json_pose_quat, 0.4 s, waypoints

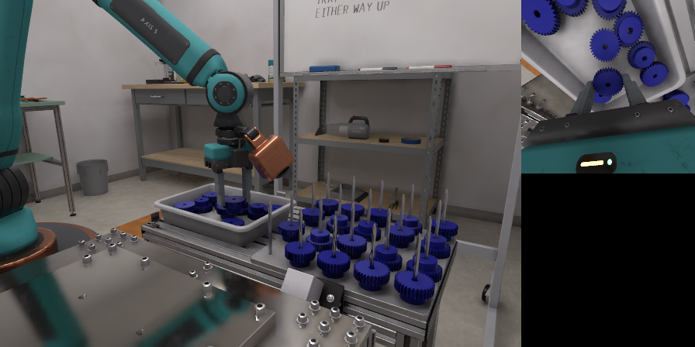R 697 68 59, 0 0 -100, 69 72 0, 50. Camera 960 -615 300, -27 93 -25, 96 28 -1
{"arm": {"position": [0.697, 0.068, 0.059], "rotation": [0.000, -0.371, -0.929, 0.002], "gripper": 0.050}}

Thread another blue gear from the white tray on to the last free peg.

{"arm": {"position": [0.698, 0.065, 0.098], "rotation": [-0.002, -0.371, -0.929, 0.000], "gripper": 0.040}}
